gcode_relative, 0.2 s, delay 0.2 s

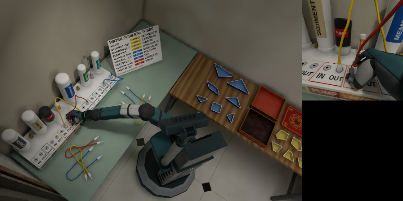R 421 672 50, -15 61 -78, 92 38 12, 0, tips 21 38 102, 19 57 107, 6 45 63. Base. Camera -260 534 1580, 38 -26 -89, -37 -92 11

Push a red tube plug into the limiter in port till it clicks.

G91 G1 X0.0 Y-0.2 Z0.9 A0.0 B0.0 C0.0 S4.0
M100 (thumb) 1.2 -5.0 1.4
M100 (index) -0.2 5.5 0.4
M100 (base) 0.1 0.0 -0.1
